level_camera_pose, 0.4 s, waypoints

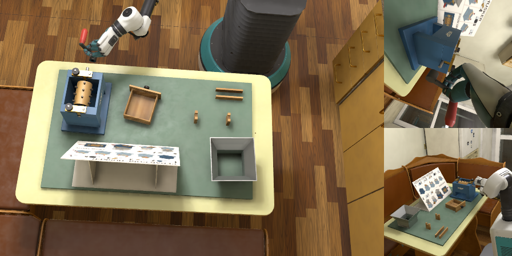R -297 1630 925, -91 41 4, -5 -3 -100, 1, tips 15 38 124, 24 54 125, 7 54 126, -10 43 56, -22 42 51. Base. Camera 1817, 7 94 34, 100 -8 0
R426907481409541504495497400001t500500500i500500500m500500500r500500500l500500500 B500500500

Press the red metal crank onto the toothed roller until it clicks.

R423907477406535503497500400000t505545471i494474485m496476485
